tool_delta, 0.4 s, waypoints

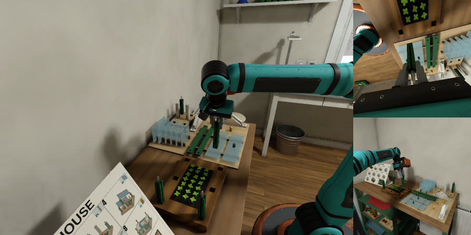R 141 393 664, 14 94 32, -91 -1 42, 19. Camera 620, -2 47 88, 100 4 0

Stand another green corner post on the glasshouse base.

R548468551501501500481
